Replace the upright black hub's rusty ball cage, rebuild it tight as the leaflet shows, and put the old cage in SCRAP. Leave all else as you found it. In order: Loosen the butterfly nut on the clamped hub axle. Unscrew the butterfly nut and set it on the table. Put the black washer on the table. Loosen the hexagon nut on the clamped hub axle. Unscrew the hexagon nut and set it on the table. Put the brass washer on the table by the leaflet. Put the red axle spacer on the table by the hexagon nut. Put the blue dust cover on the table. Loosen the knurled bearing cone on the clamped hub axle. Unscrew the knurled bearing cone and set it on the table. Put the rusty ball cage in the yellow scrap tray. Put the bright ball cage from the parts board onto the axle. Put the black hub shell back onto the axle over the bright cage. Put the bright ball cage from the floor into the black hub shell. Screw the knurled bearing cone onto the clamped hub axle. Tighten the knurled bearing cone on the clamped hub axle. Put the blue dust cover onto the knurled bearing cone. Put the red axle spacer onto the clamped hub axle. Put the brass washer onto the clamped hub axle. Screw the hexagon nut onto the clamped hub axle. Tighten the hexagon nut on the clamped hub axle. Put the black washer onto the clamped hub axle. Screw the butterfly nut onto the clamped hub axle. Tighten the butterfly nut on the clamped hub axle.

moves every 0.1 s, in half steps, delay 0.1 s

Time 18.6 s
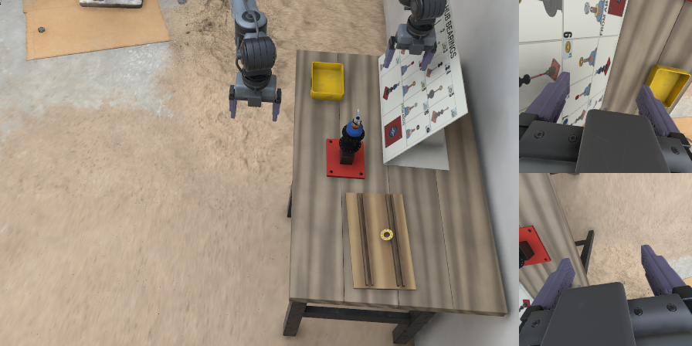C557 R509778467500600500400500506094e489724556 L616786523500600500400500506094e600738612

hold
R500494500 L500494500
R500480500e500482500 L500480500e500482500
R500464500e500464500 L500464500e500464500
R499456499e500456500 L501456499e500456500
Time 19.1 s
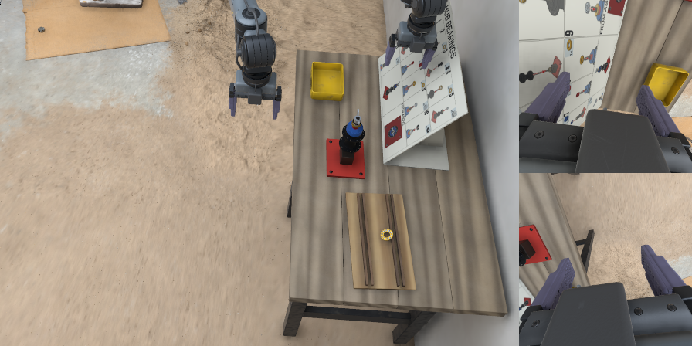C557 R509774467500600500400500506094e489722556 L616783523500600500400500506094e600737612

R500462500e500458500 L500460500e500458500
R500472500e500464500 L500472500e500464500
R500488500
hold
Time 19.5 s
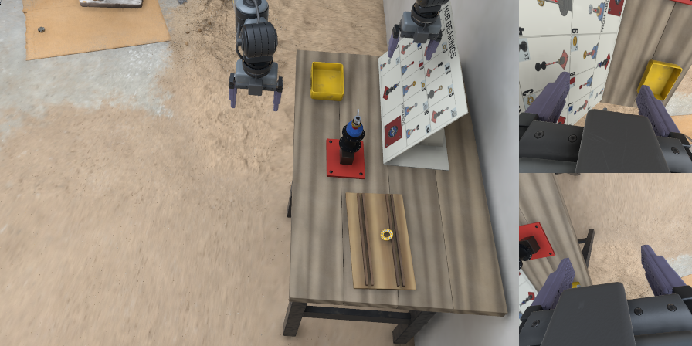C557 R509767467500600500400500506094e489713556 L616775522500600500400500506094e600728612

hold
hold
L500498500
B500500499
B499502493
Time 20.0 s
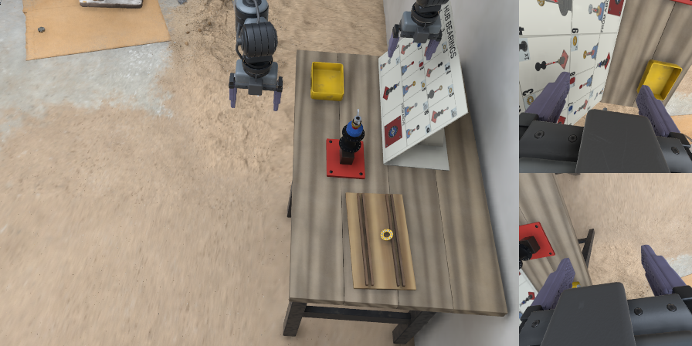C557 R509767467500600500400500506094e489713556 L616775523500600500400500506094e600728612

B498505482
B497508469
B497511458
B496514448
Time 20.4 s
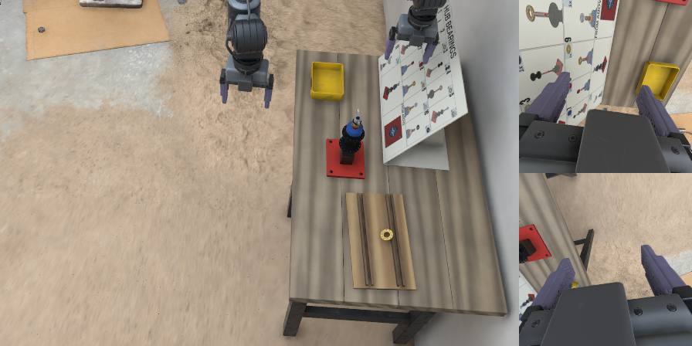C557 R500767472500600500401500514094e488713561 L611775517500600500401500514094e604728607

B495516439
B494518432
B494519428
B494520425
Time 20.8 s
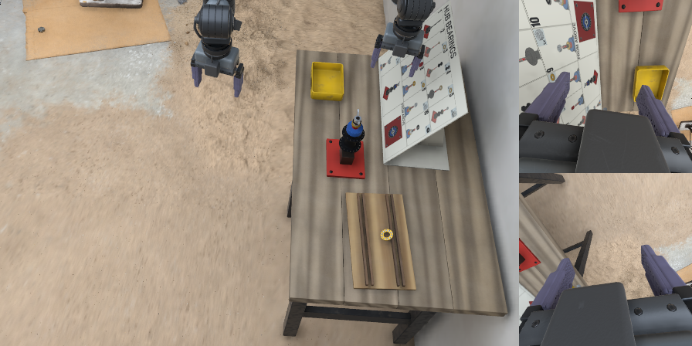C557 R483767482500600500405500531094e487713571 L601775508500600500405500531094e608728599

B494520423
B494520424
B495519428
B495517433
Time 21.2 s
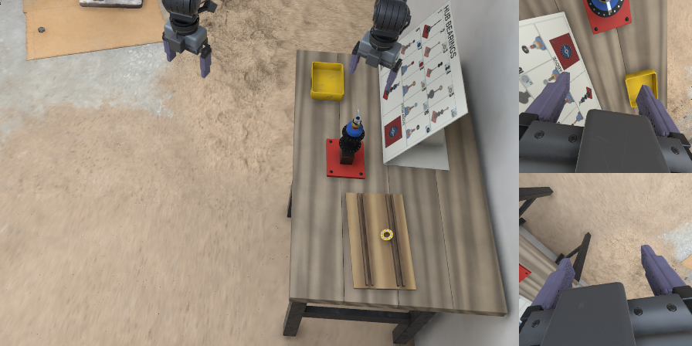C557 R464767500500600500415500552094e488713586 L584775499500600500415500552094e613728586

B495516440
B496514448
B497511458
B497507470
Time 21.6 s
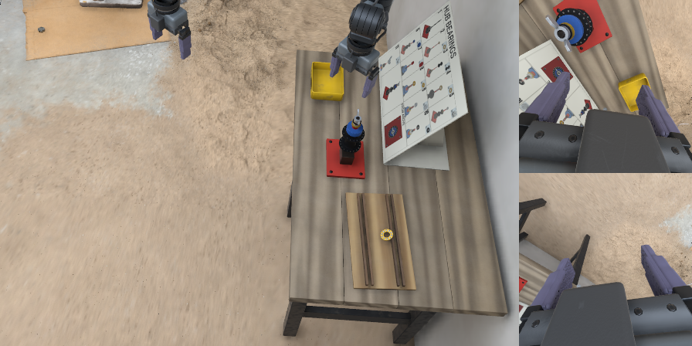C557 R452767518500600500426500567094e493713599 L570775493500600500426500567094e614728572

B498504482
B499502493
hold
hold
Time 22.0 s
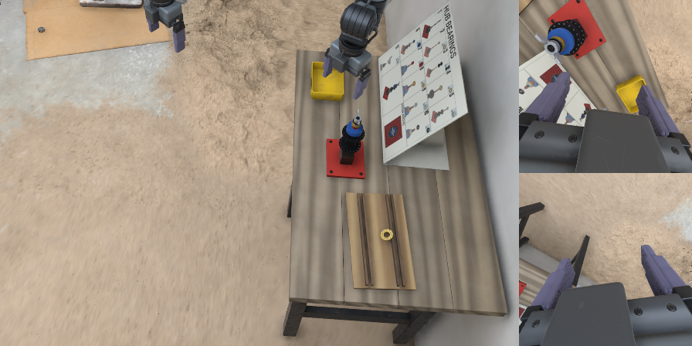C557 R450767522500600500428500570094e493713601 L567775493500600500428500570094e614728570

hold
hold
L501500499500506500500
L505502490500530500500
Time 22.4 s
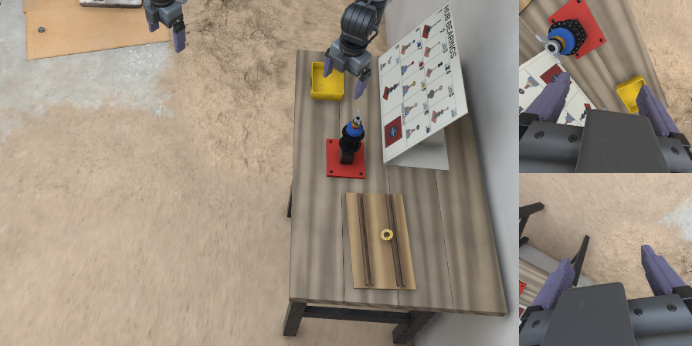C557 R450767521500600500428500570094e493713601 L567775493500600500429500570094e614728570

L509502483500558500500
L511502479500576500500
L512502478500584500463
L512502478500586500500
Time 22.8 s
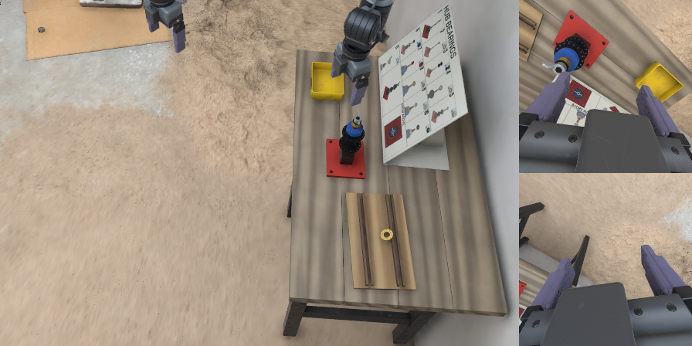C557 R450767521500600500428500570094e493713601 L569776490500600500467500594094e610728571

L511502479500586500500
L509502480500586500500
L510502482500588500500
L510502482500586500500
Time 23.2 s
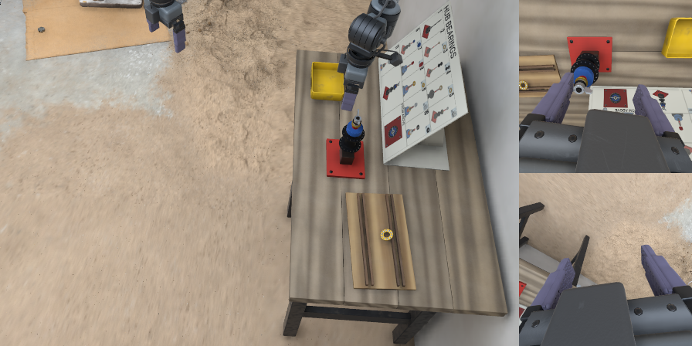C557 R450767521500600500428500570094e493713601 L571776485500600500532500595078e603728569

L509502480500586500500
L509502480500586500500
L511502479499586501500
L512504481500586500500
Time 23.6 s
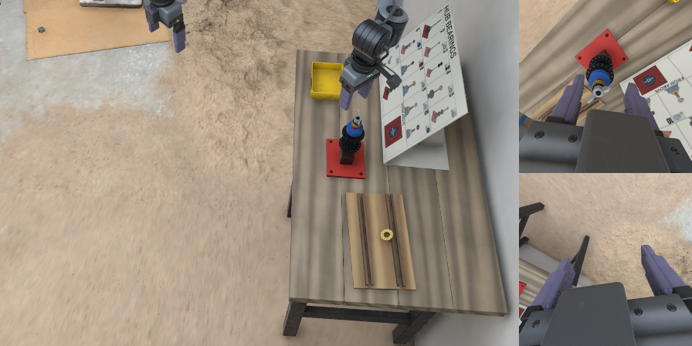C557 R450767521500600500428500570094e493713601 L574777481500600500583500555057e598728566

L512502481499586499500
L512502478500586500500
L512502478500584500500
L509502480500568500500
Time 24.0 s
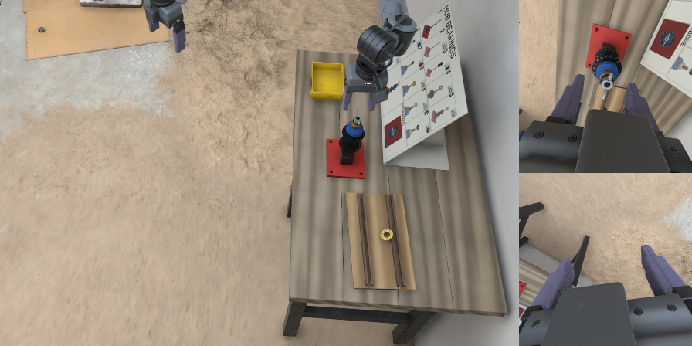C557 R450767521500600500428500570094e493713601 L576777476500600500600500493057e593728561

L508502485500550500500
L506500492500528500500
hold
L500500500
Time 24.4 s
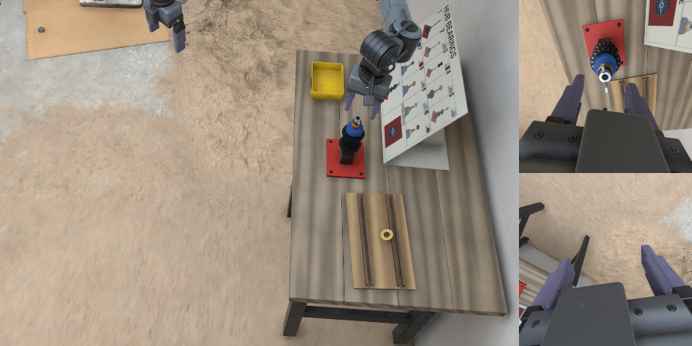C557 R450767521500600500428500570094e493713601 L578778473500600500592500462057e591728556

hold
L500502500
L500514500
L499528501
L499536501
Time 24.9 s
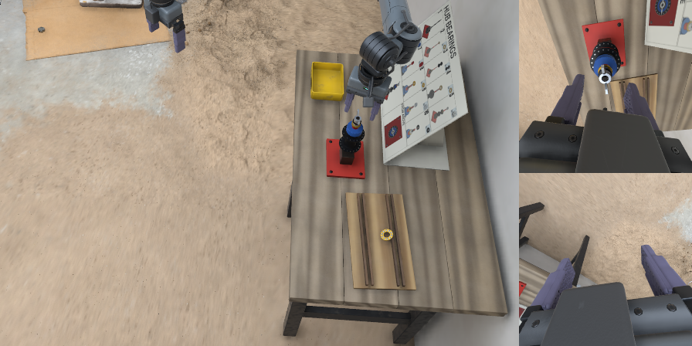C557 R450767521500600500428500570094e493713601 L578781474500600500593500462057e594728556

L500536500
L500528500
L500518500
L500508500
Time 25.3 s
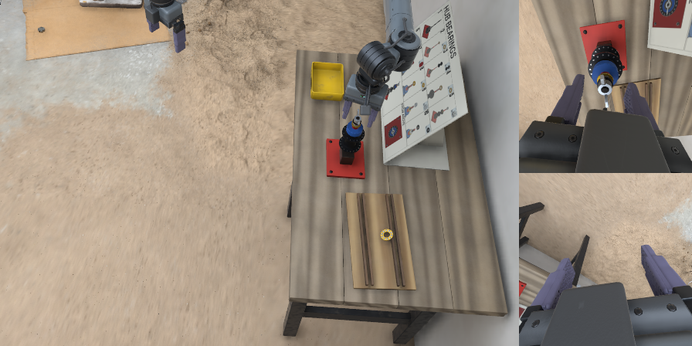C557 R450767521500600500428500570094e493713601 L578786474500600500593500462057e599728555

hold
hold
L500500500500500500460
L500500500500500500460
L500500500500500500460
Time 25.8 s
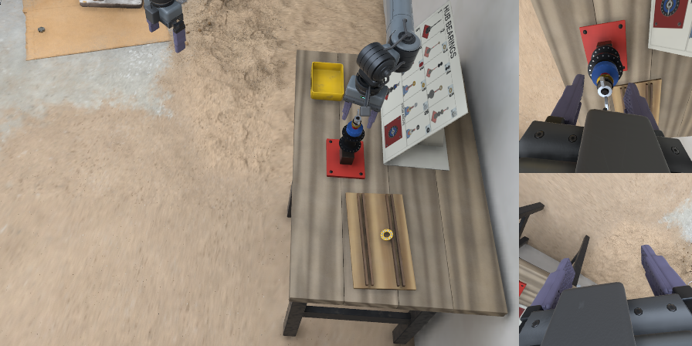C557 R450767521500600500428500570094e493713601 L578787474500600500593500462057e600729555

L500500500500500500460
L500500500500500500460
hold
hold
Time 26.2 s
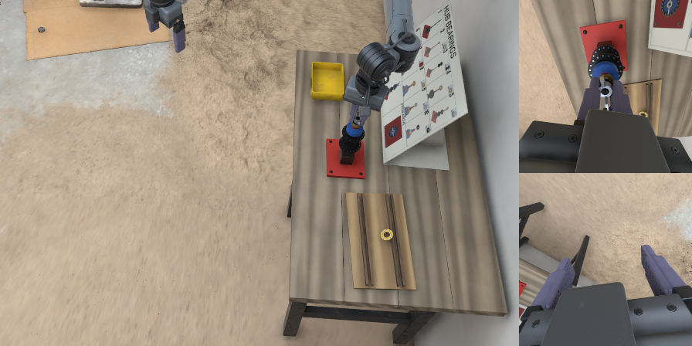C557 R450767521500600500428500570094e493713601 L578787474500600500593500462018e600729555

hold
L500500500500476500500
L500500500500432500500
L500500500500402500500
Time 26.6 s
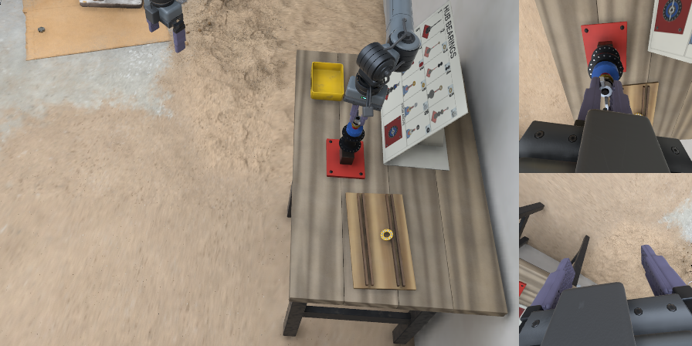C557 R450767521500600500428500570094e493713601 L578787474500600500599500485017e601729556

L500500500500394500500
L500500500500392500500
L500500500500392500500
L500500500500392500500
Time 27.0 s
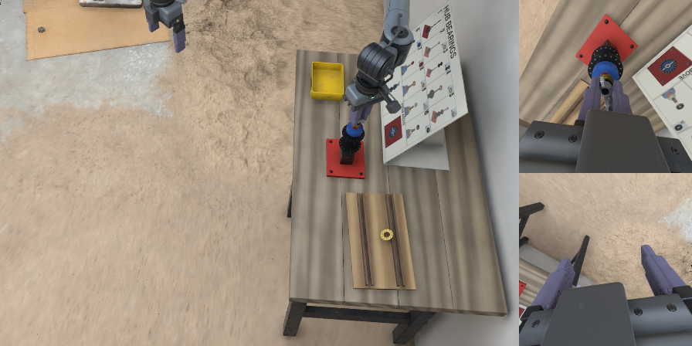C557 R450767521500600500428500570094e493713601 L578787474500600500584500554017e602729558

L500500500500392500500
L500500500500394500500
L500500500500394500500
L500500500500392500500
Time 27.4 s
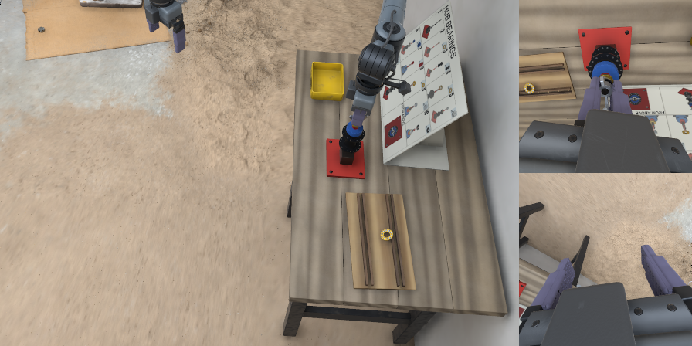C557 R450767521500600500428500570094e493713601 L578787474500600500519500598017e604729560

L500500500500392500500
L500500500500394500500
L500500500500392500500
L500500500500392500500
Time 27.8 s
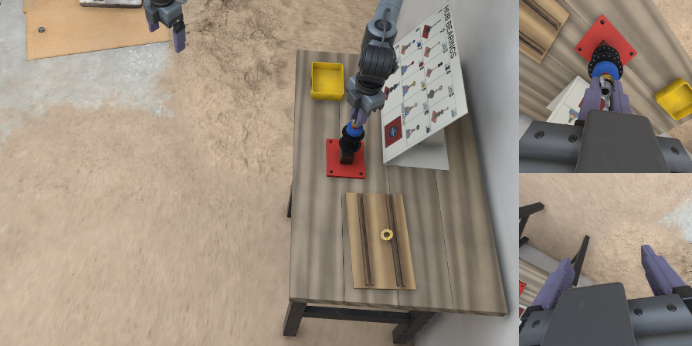C557 R450767521500600500428500570094e493713601 L578787474500600500433500574017e606729559

L500500500500394500500
L500500500500392500500
L500500500500392500500
L500500500500392500500e501500475
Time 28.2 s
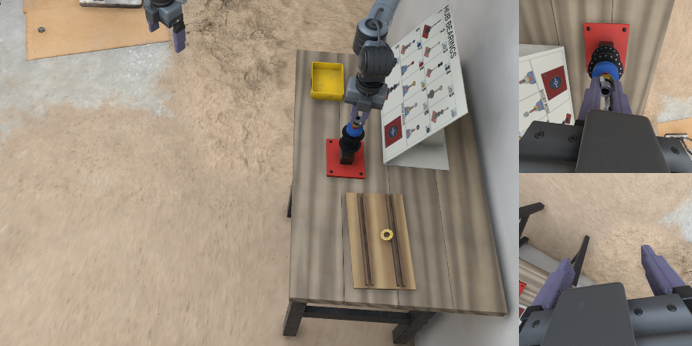C557 R450767521500600500428500570094e493713601 L578787474500600500401500511017e607729557

L500500500500392500500
L500500500500394500500
L500500500501394501500
L500500500501392501500
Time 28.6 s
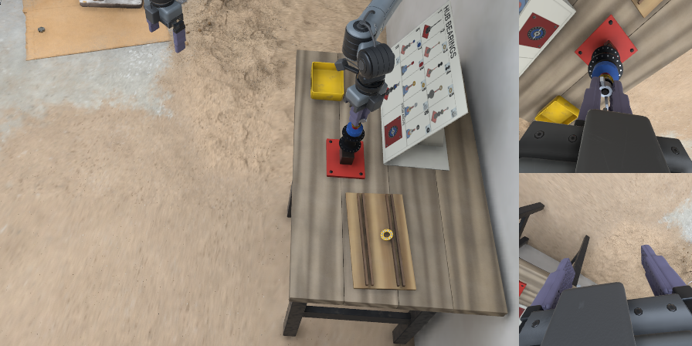C557 R450767521500600500428500570094e493713601 L578787474500600500424500436017e607729552

L500500500500392500500e498498480
L500500500500392500500e499498493
L500500500500392500500e500500497
L500500500500394500500e501500499
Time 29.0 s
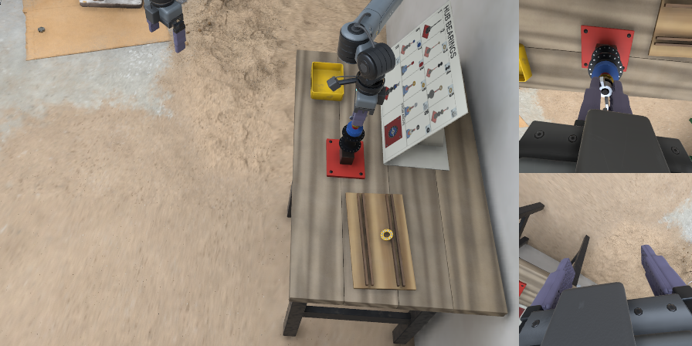C557 R450767521500600500428500570094e493713601 L578787474500600500496500400017e606728549

L500500500500392500500e500500500
L500500500500392500500e500500503
L500500500500392500500e501500501
L500500500500392500500e500500500
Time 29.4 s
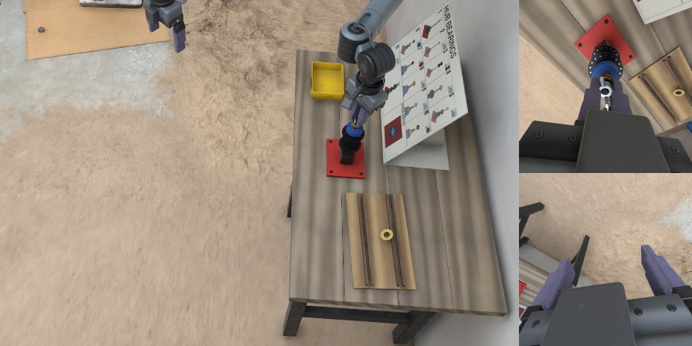C557 R450767521500600500428500570094e493713601 L578787474500600500576500436017e606728549

L500500500500392500500e499498499
L500500500500390500500e500498497
L500500500500392500500e500500492
L500500500500416500500e500500494
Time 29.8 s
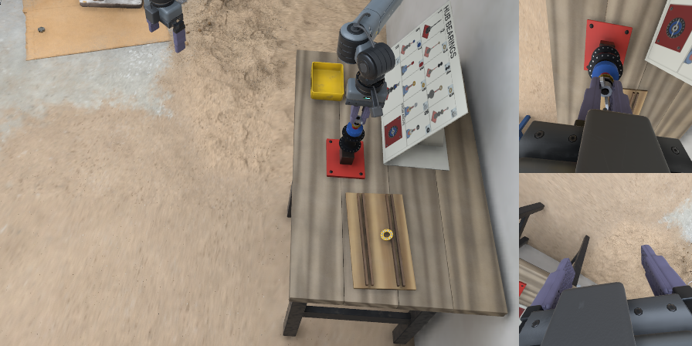C557 R450767521500600500428500570094e493713601 L578787474500600500600500502017e606728548

L500500500500460500500
L500500500500490500500
hold
hold
L500500500500500500540
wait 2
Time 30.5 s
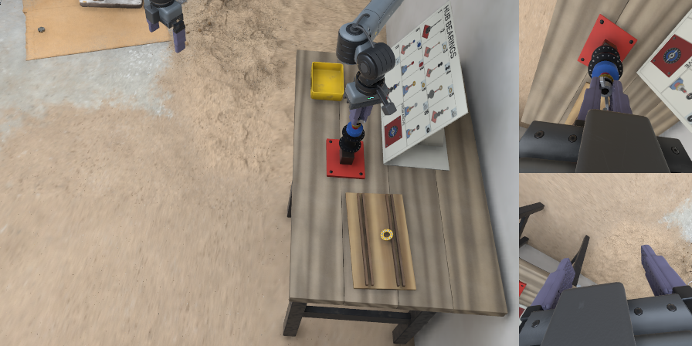C557 R450767521500600500428500570094e493713601 L578787474500600500595500530017e606728547

hold
hold
hold
hold
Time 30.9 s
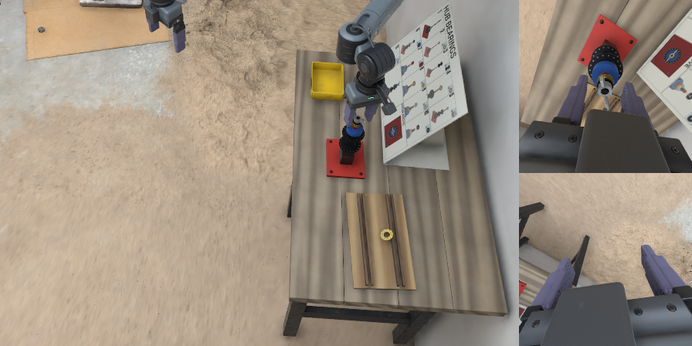C557 R450767521500600500428500570094e493713601 L578787474500600500596500530055e606728547

hold
L500500500500526500500
L500500500500570500500
L500500500500600500500
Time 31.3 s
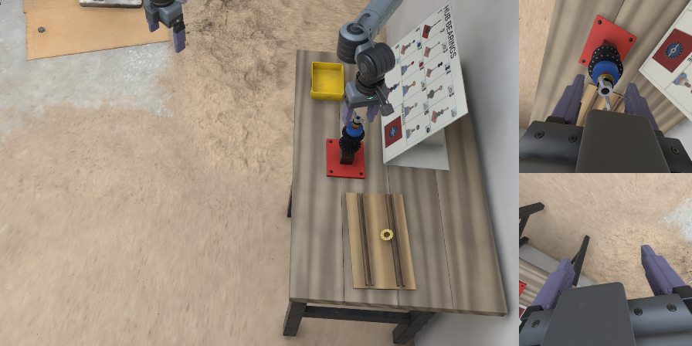C557 R450767521500600500428500570094e493713601 L577787474500600500599500515057e606728548

L500500500500608500500
L500500500500610500500
L500498500500610500500
L500500500500610500500
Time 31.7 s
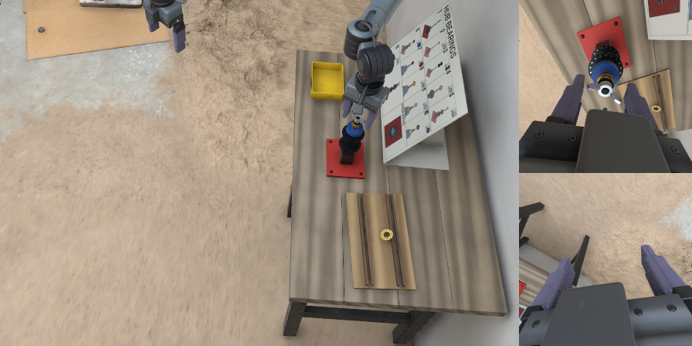C557 R450767521500600500428500570094e493713601 L577787474500600500578500437057e607729553

L500500500500610500500
L500500500500610503500
L500500500501610501500
L500500500500608500500
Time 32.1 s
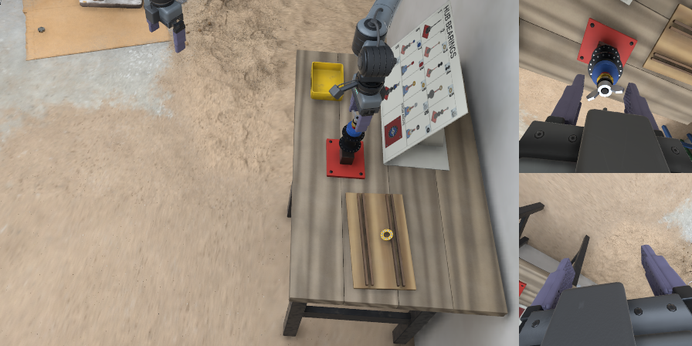C557 R450767521500600500428500570094e493713601 L578787473500600500505500400057e607729557

L500500500500608500500
L500500500500610500500
L500500500500610500500
L500500500501610501500
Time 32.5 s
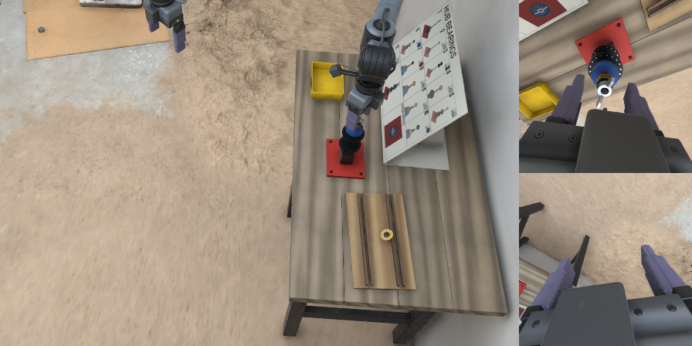C557 R450767521500600500428500570094e493713601 L578787473501600500423500437057e606729559

L500500500501610501500
L500500500500610500500
L500500500500610500500
L500500500500610500500
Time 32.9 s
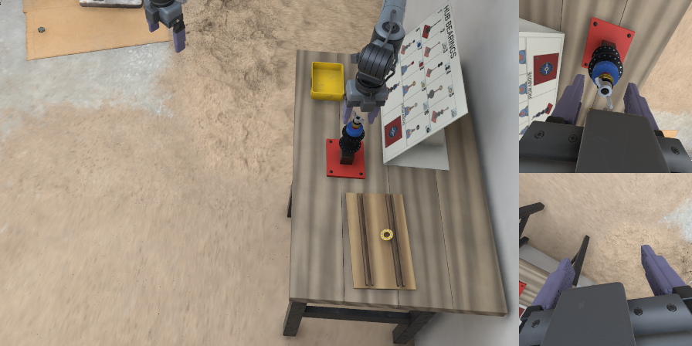C557 R450767521500600500428500570094e493713601 L578787474500600500400500505057e605729560

L500500500500610500500
L500500500500608500500e483498485
L500500500501610501500
L500500500500610500500
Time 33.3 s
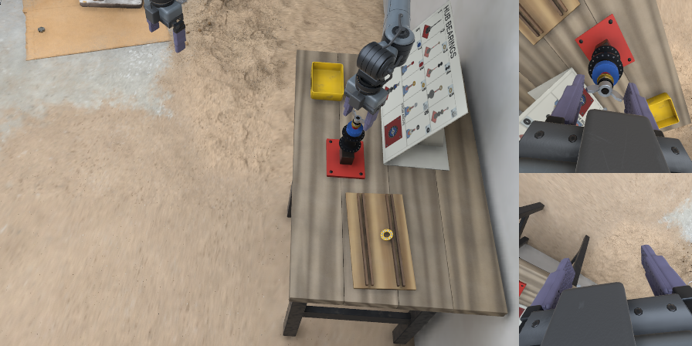C557 R450767521500600500428500570094e493713601 L578787474500600500436500577057e602729558

L500500500500610500500
L500500500500610500500
L499500499500610500500
L500500500500610500500
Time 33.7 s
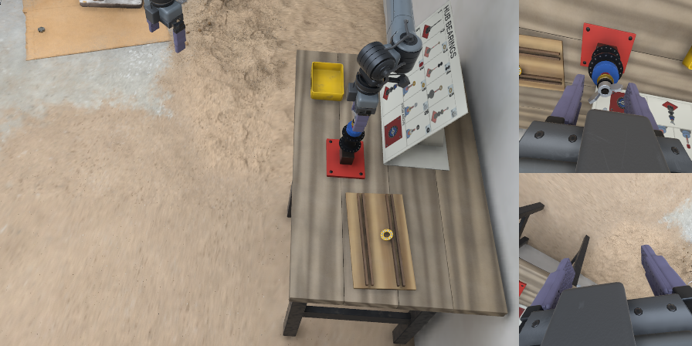C557 R450767521500600500428500570094e493713601 L578787474500600500515500599057e599728554

L500500500501608499500e492498491
L500500500501610499500e497500500
L500500503500610500500e500500503
L500500500500586500500
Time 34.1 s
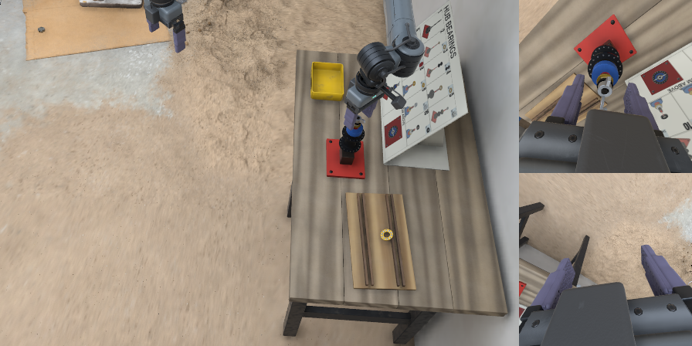C557 R450767522500600500428500570094e493713601 L578787474500600500584500555057e598728551

L500500500500540500500
L499500499500510500500
hold
L500500500500498500460
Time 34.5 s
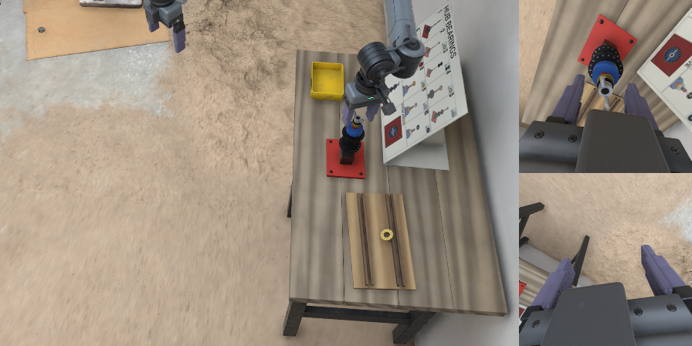C557 R450767521500600500428500570094e493713601 L577787474500600500596500529057e597728550

L500498500500498500460
L500500500500500500460
hold
L501500501500500500460
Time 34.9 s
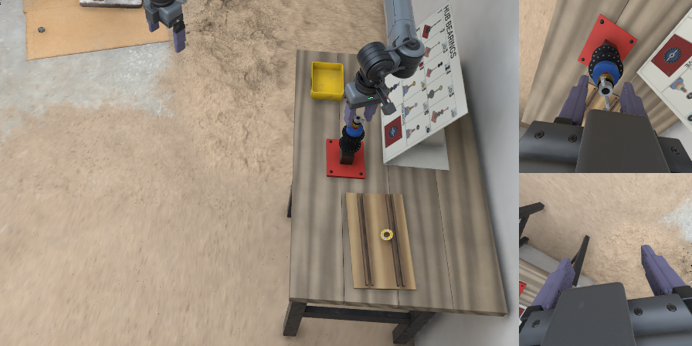C557 R450767521500600500428500570094e493713601 L577787473500600500596500529032e597728550

L500500500500500500469
L500500500
hold
hold
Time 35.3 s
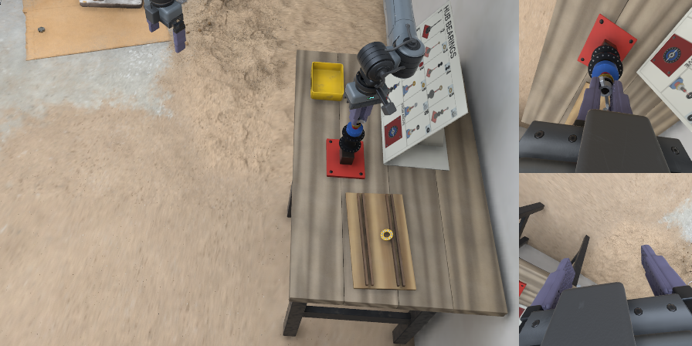C557 R450767521500600500428500570094e493713601 L578787474500600500596500529017e597728550

hold
L500500500500474500500
L500500500500430500500
L500500500500400500500
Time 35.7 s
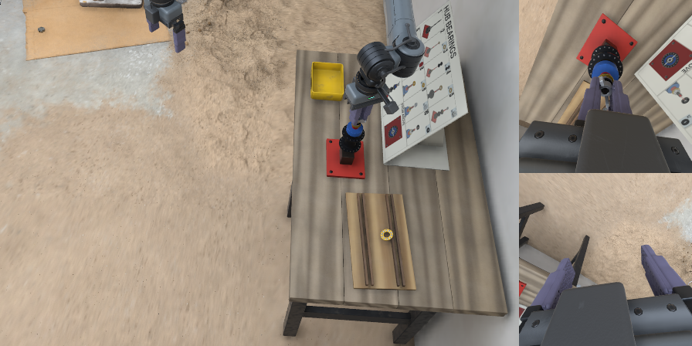C557 R450767521500600500428500570094e493713601 L578787474500600500590500543017e598728551

L500500500500390500500
L500500500500390500500
L500500500500390500500
L500500500500390500500
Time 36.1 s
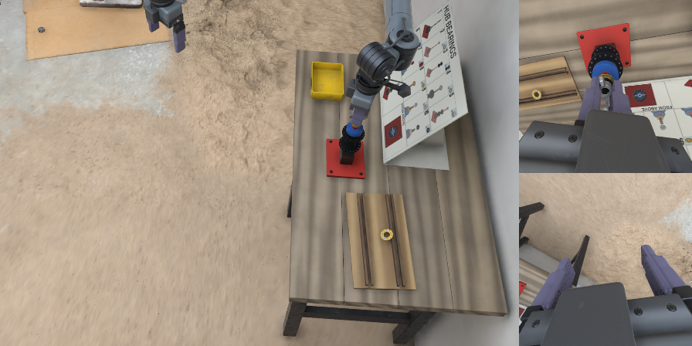C557 R450767522500600500428500570094e493713601 L578787474500600500529500596017e600729555

L500500500500390500500
L500500500500392500500
L500500500500392500500
L500500500500390500500
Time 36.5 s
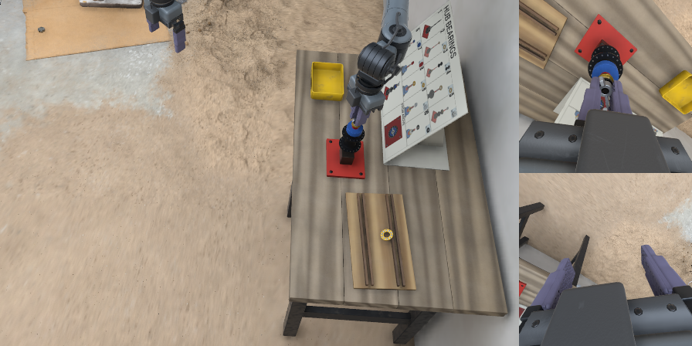C557 R450767521500600500428500570094e493713601 L578787474500600500449500586017e602729559

L500500500500390500500
L500500500500390500500
L500500500499390499500
L500500500500390500500
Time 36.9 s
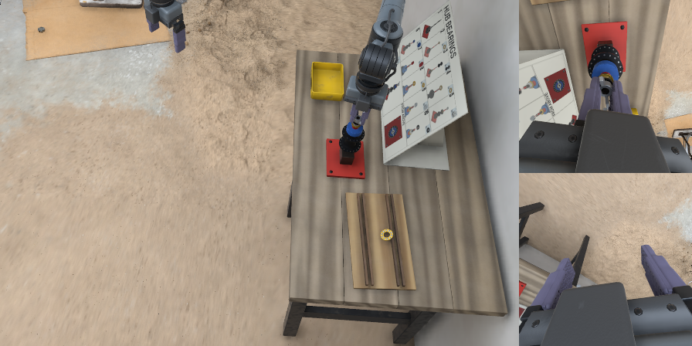C557 R450767521500600500428500570094e493713601 L578787474500600500402500520017e604729560

L500500500500390500500
L500500500500390500500
L500500500500390500500
L500500500500390500500
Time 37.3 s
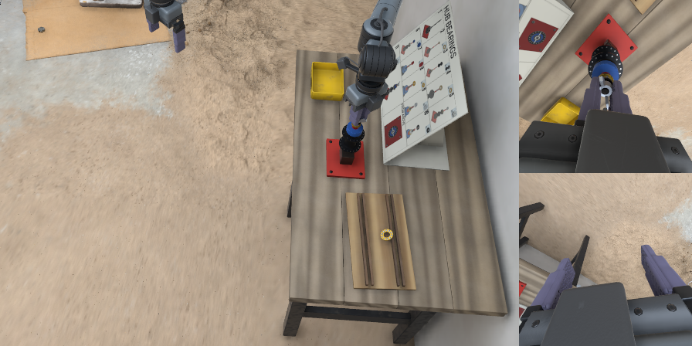C557 R450767521500600500428500570094e493713601 L578787474500600500427500432017e607729558

L500500500500390500500
L500500500500390500500
L500500500500390500500
L500500500500390500500
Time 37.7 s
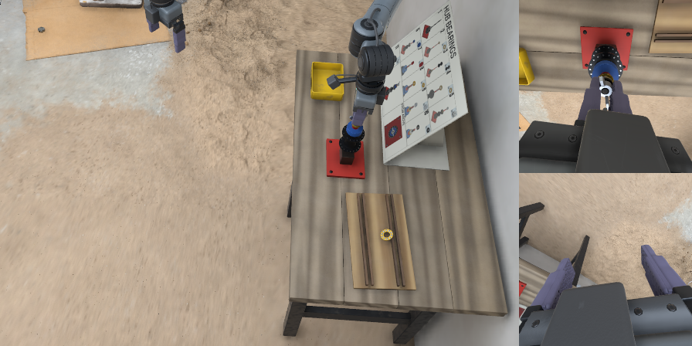C557 R450767521500600500428500570094e493713601 L578787474500600500491500400017e607729556

L500500500500390500500
L500500500500390500500
L500500500500390500500
L500500500500390500500e498498483
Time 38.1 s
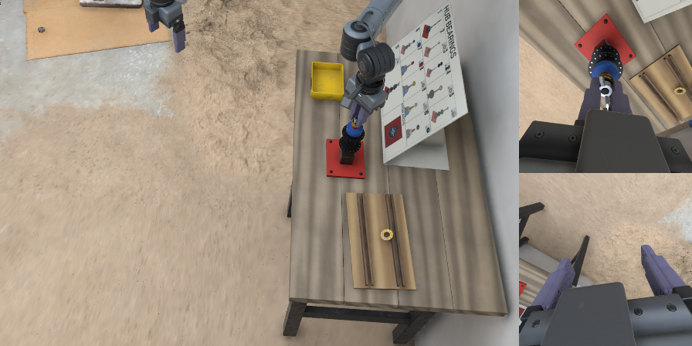C557 R450767521500600500428500570094e493713601 L578787474500600500575500434017e607728549

L500500500500390500500e499500496
L500500500500390500500e499500499
L500500500500388500500e499500493
L500500500500414500500
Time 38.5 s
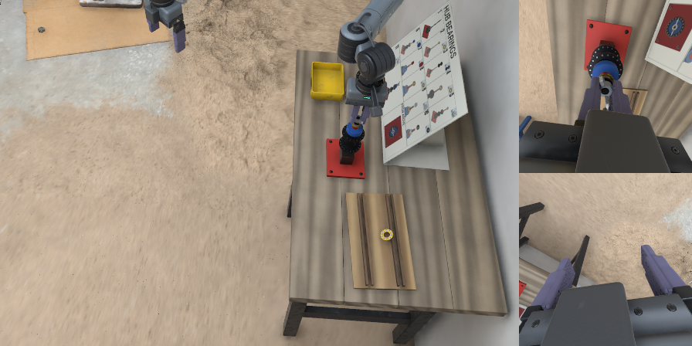C557 R450767521500600500428500570094e493713601 L578786474500600500600500501017e607728548

L500500500500460500500
L500500500500490500500
hold
hold
